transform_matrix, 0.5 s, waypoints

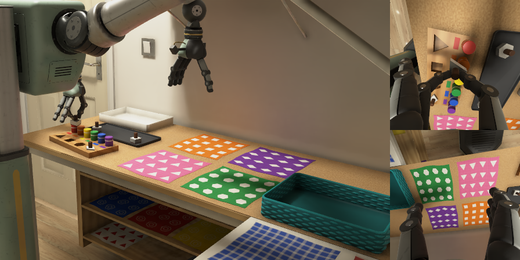R 380 -363 1110, 0 1 -100, 1 100 1, 126, tips 0 -75 145, 23 74 147, 0 74 147, -23 74 147. L 364 256 893, -1 0 -100, 100 4 -1, 11, tips 0 16 145, 23 -87 141, 0 -13 146, -23 -86 142. Base. Camera -724 -1275 1373, 75 60 -28, 64 -77 3
right matrix: -1.000 0.007 -0.005 0.380 0.007 1.000 0.006 -0.363 0.005 0.006 -1.000 1.110; gripper: 0.126; thumb: 0.000 -0.075 0.145; index: 0.023 0.074 0.147; middle: 0.000 0.074 0.147; ring: -0.023 0.074 0.147
left matrix: -0.041 0.999 -0.009 0.364 0.999 0.041 0.003 0.256 0.004 -0.009 -1.000 0.893; gripper: 0.011; thumb: 0.000 0.016 0.145; index: 0.023 -0.087 0.141; middle: 0.000 -0.013 0.146; ring: -0.023 -0.086 0.142
base: 0.000 0.000 0.000

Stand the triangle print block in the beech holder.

right matrix: -1.000 0.000 -0.001 0.380 0.000 1.000 -0.001 -0.363 0.001 -0.001 -1.000 1.111
left matrix: 0.041 0.999 -0.011 0.313 0.999 -0.041 0.009 0.295 0.009 -0.011 -1.000 0.870; gripper: 0.000; thumb: 0.000 0.008 0.142; index: 0.023 -0.088 0.141; middle: 0.000 -0.002 0.142
